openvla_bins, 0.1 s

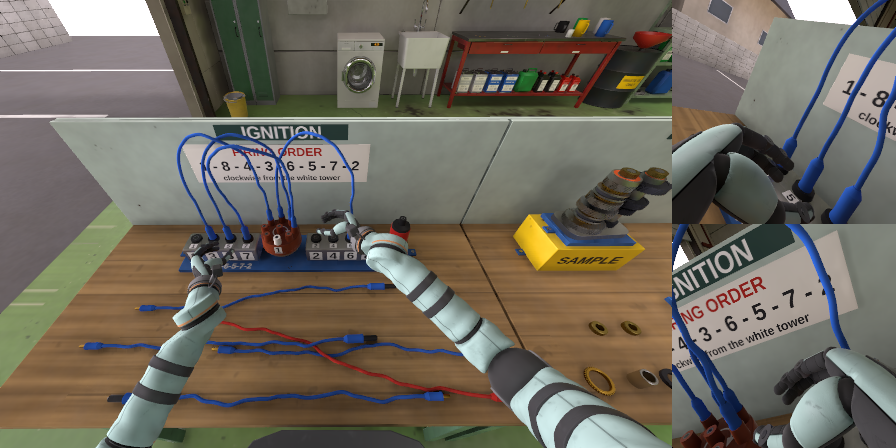R -33 1 640, -90 9 42, 25 -70 67, 33, tips 13 17 104, 18 63 105, 4 62 106. L -295 65 646, 32 -42 85, 93 30 -20, 34, tips 13 -16 104, 18 -63 105, 1 -63 105. Base. Head 0 38. Camera 611, 0 -71 -70

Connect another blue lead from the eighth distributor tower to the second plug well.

139 135 122 127 137 115 129 128 128 128 128 128 128 128 128 128 118 134 123 118 127 144 120 128 128 128 128 128 128 128 128 128 128 128 128 128 128
